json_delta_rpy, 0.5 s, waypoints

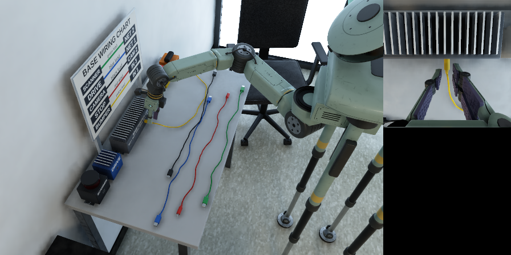R 836 37 62, 20 0 -98, 1 -100 0, 24. Base. Camera 350 918 1093, 22 -63 -74, -95 -32 0

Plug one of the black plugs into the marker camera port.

{"arm": {"position": {"x": -41.2, "y": -54.7, "z": 38.7}, "rotation": {"roll": -0.1, "pitch": -13.3, "yaw": -11.8}, "grip": 0.28}, "base": {"forward": 0.1, "left": 0.0, "turn_left": 0.0}}
